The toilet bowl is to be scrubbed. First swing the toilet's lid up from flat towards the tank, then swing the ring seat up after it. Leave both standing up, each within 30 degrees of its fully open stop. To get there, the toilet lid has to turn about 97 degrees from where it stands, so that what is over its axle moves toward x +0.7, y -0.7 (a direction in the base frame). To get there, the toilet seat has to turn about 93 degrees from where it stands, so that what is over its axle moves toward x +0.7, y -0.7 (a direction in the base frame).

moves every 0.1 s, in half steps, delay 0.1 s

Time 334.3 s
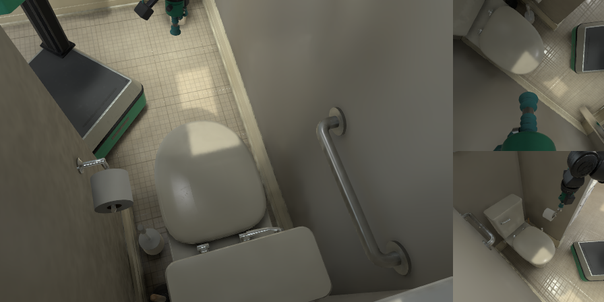C566 R483658391496599485407502537040e464617410

hold
R500504500
R500518500e500518500
R500534500e500534500
R500546500e500546500
R500550500e500550500
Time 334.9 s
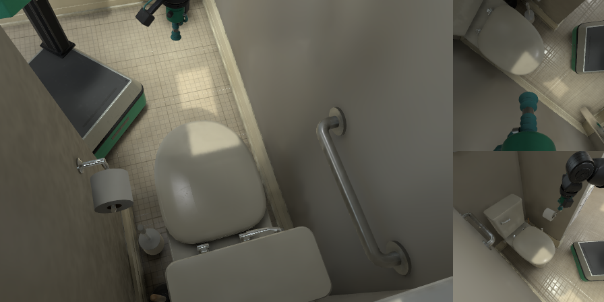C566 R483665391496599485407502537040e464624410

R500548500e500548500
R500546500e500546500
R500540500e500542500
R500528500e500530500
R500512500
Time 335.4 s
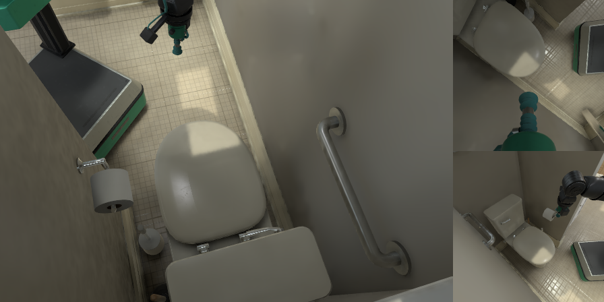C566 R483677391496599485407502537040e464635410

hold
hold
hold
hold
R500530510496496499500
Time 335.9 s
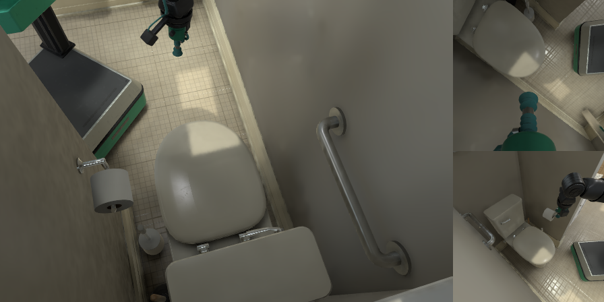C566 R483677391496599485407502537040e464636410

R501560522493492497500
R501584533491488498500
R499594533489486498500
R500598535487484499500
R500600535487484499500
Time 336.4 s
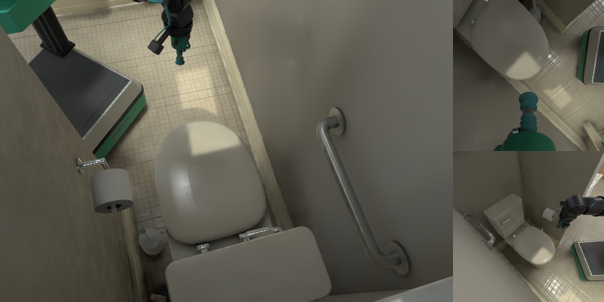C566 R483699399500597476404506526040e461656421

R502598534489482498500
R501600533489482498500
R501602533489482498500
R501602531488480501500
R501600531488480503500
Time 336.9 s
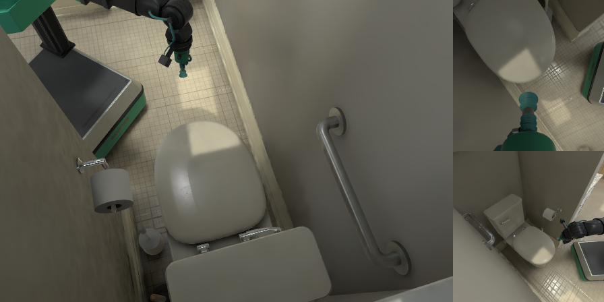C566 R483727408506594466401509508040e457680433

R502598528488480503500
R502600528488480503500
R500600527489478505500
R501602524489478505500
R501600522491478504500
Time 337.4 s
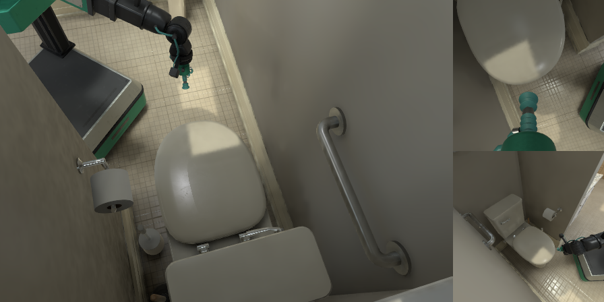C566 R484755415510590457401505487040e456705443

R501602522491478506500
R502604520490478508500
R504604516490478508500
R501602514492478508500
R501604512492478508500
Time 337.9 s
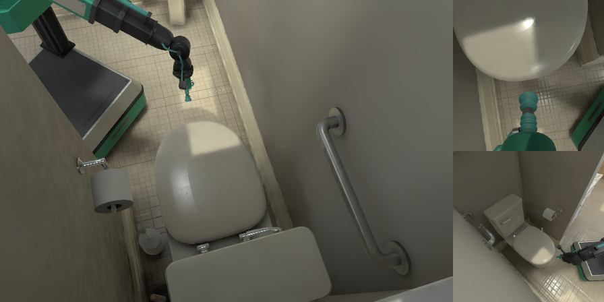C566 R484783420514586451406496467040e456730449

R502604508492480510500
R503598503496484509500
R504588499497490507500
R502570498499494504500
R502552498500494502500
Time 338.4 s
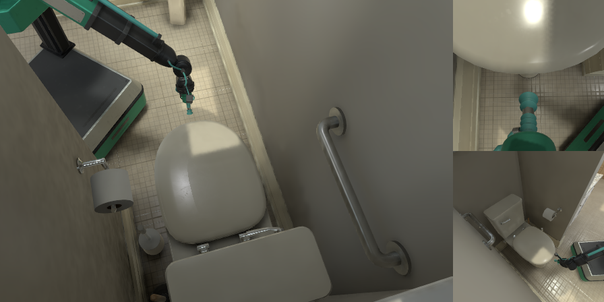C566 R485808421514585449411488455040e458753451

R500528498
hold
hold
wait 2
R504504489
R506510480
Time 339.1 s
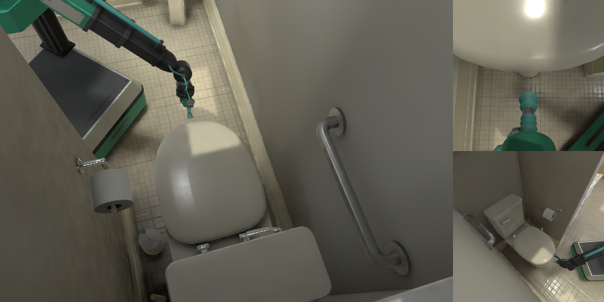C566 R485811421515585449412488454040e458756450

R507512476
R507510476
R507506476
R507502478
R505490485
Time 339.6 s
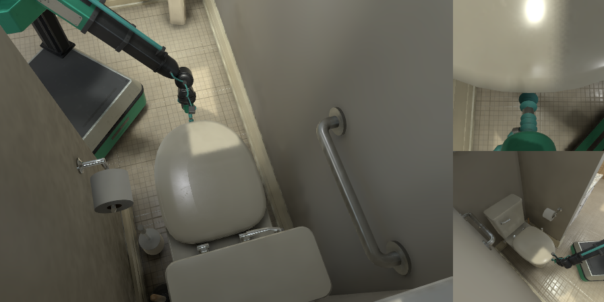C566 R487814415515585449412488454040e460758445

R503478493
R500466498
R500458498498500500500
R501442496
R503422493
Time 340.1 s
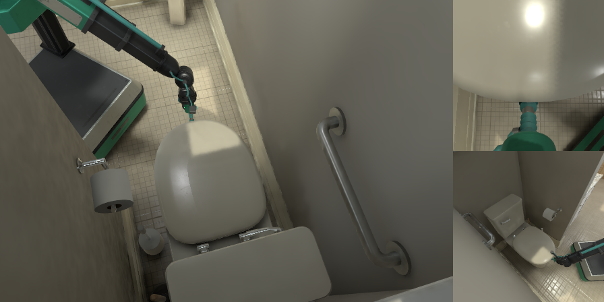C566 R487806413514585449412487454040e460750443

R505404487498498498500
R506396480
R508392474496500499500
R511396467
R512398460498500498500
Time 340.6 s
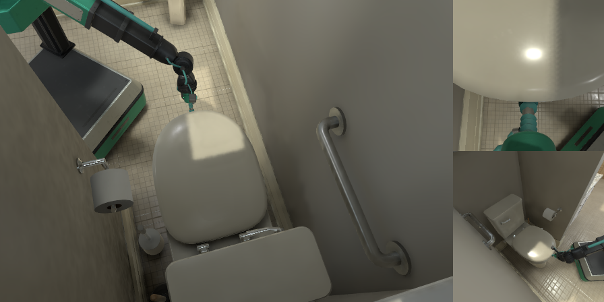C566 R488780408515584447412487454040e460727440

R514398454498500498500
R515400449
R518404443498500498500
R519408438496500499500
R520414436
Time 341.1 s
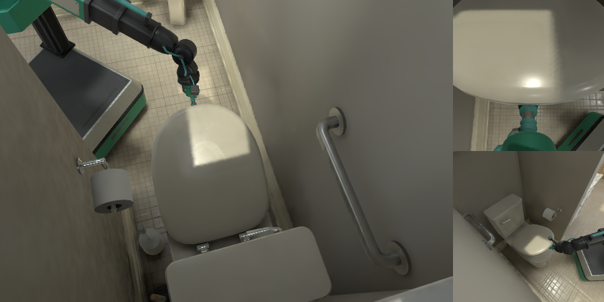C566 R492754396516582446412487454040e462705430

R522418432498500500500
R522418425498500498500
R524422423498500498500
R524426423496500499500
R525428419
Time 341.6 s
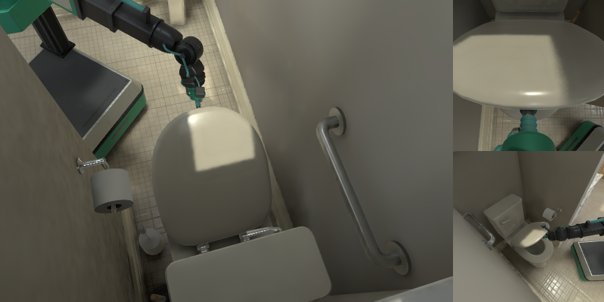C566 R497731378517581444412486454040e468688414

R526432414
R527438412498500500500
R526442408496500499500
R526448406
R528454406
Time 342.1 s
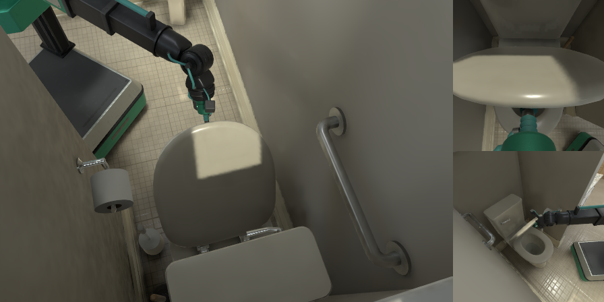C566 R504714355517580442412486454040e475675394

R529456403498500500500
R528464406
R529466401498500498500
R529472401
R528480406
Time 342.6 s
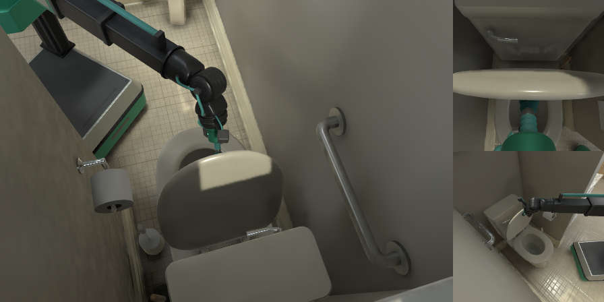C566 R512704328518579441412486455040e485666369

R525484412
R522490425
R519492436
R515496449
R512498460
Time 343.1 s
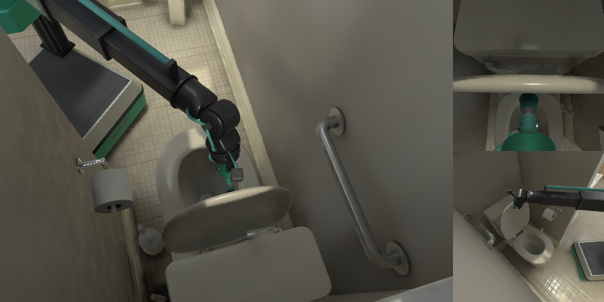C566 R518700307517579441412486455040e491663351

R508500470
R507500476
R505500485
hold
hold
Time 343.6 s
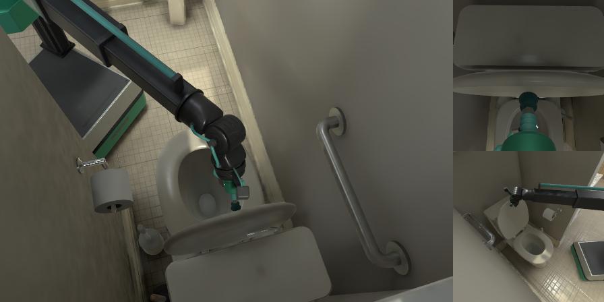C566 R520700300518579441412486455040e493663345

hold
R492514526
R484530555
R478542575502500502500
R473550582
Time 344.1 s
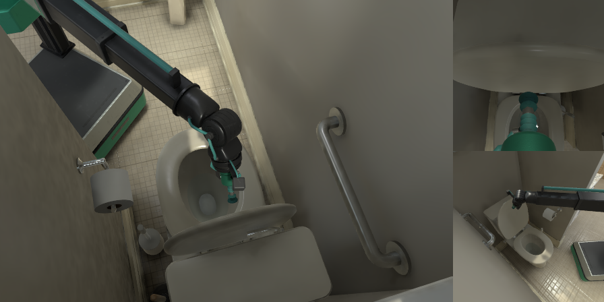C566 R517706311517579441412486455040e490668355

R474554584
R475554588502500500500
R474556586
R476556585502500502500
R476558583
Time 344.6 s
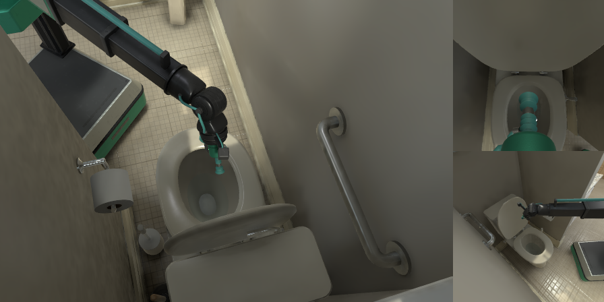C566 R510721334517580442412486454040e482681377

R476560583502500502500
R473562582
R475560581502500500500
R475562581
R477564581504500501500
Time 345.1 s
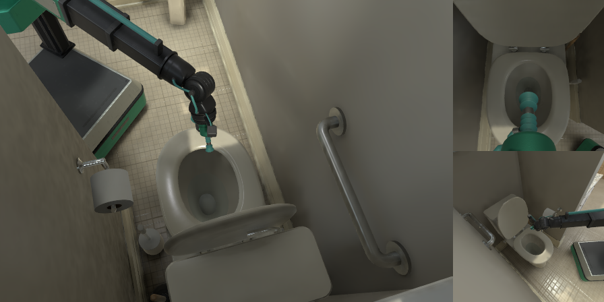C566 R503738356517581443412486454040e474695397

R477566579
R476566577
R476566575
R478570575502498502500
R479570572
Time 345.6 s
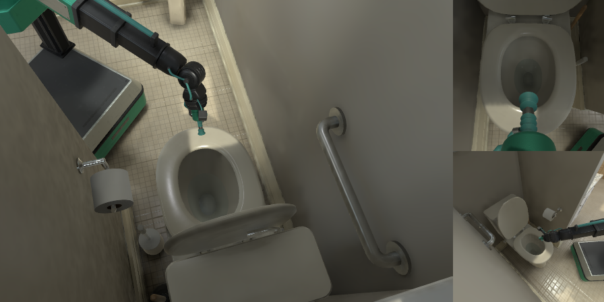C566 R497756378516582445413486453040e467710415

R479572570504500501500
R479576570
R480576566
R480578566
R481582562502500502500
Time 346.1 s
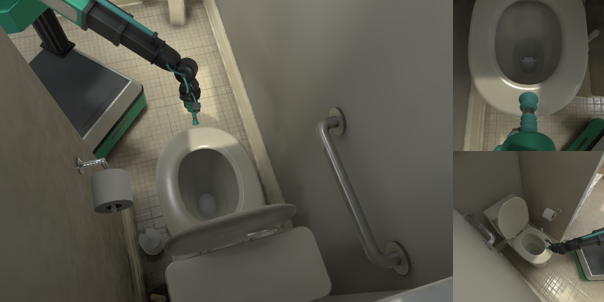C566 R491777397516583446413487453040e462728431

R484584557504500501500
R486588554
R486590546
R488592540502500502500
R491592531
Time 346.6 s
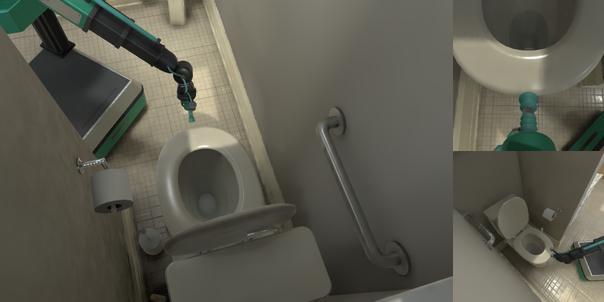C566 R487799410516584448413487453040e459744440

R494586520
R496570511502498500500
R499550504
R500526500
R500508500
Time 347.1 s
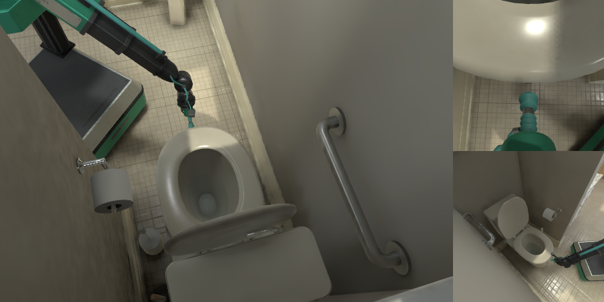C566 R486818413516584449413487452040e459763444

hold
hold
R504502489
R505506478
R507502476
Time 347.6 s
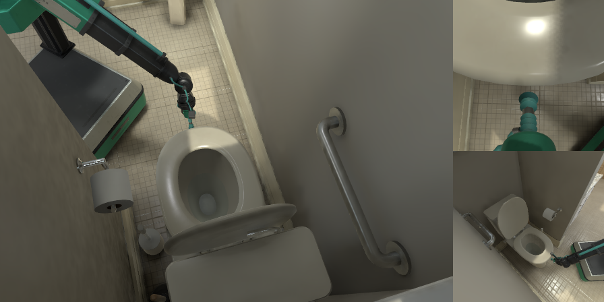C566 R487819411516585449413487452040e460763442

R506494480
R504482489
R501474496
R500464500
R500450500
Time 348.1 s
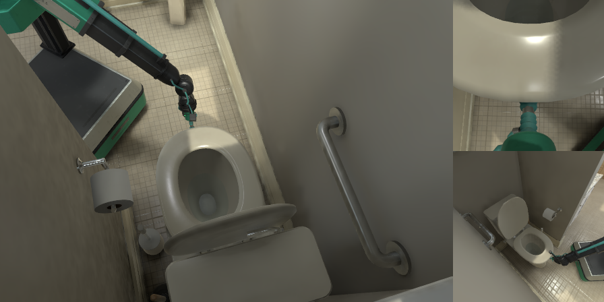C566 R488815408516585449413487452040e461760439

R500426498
R501410494498500498500
R503398487
R506394482
R508394474496500499500
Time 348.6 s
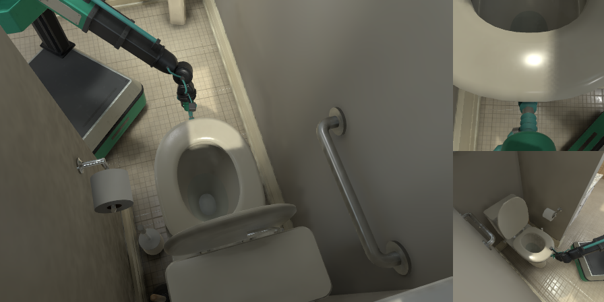C566 R488790406516584448413487452040e459738438

R511394467
R514396460
R516398453498500498500
R517402447496500499500
R520404442
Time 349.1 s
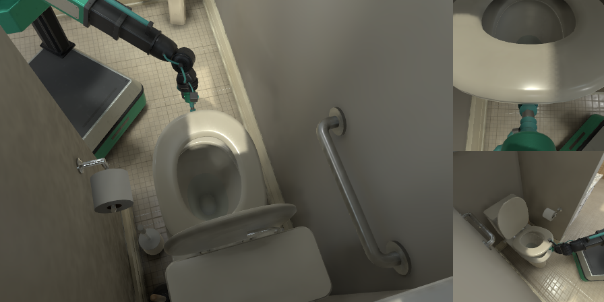C566 R491762396517582446413487453040e461715431

R521408438
R522414436498500498500
R523416427496500499500
R524420425
R526424422498502500500
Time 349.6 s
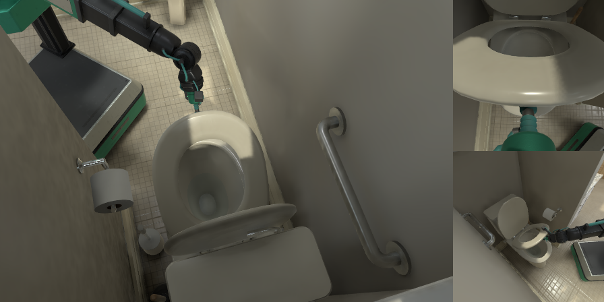C566 R496738379517581444413486453040e466695417

R527426420496500499500
R528430414496500499500
R527436412
R529442409498500498500
R530446405496500499500
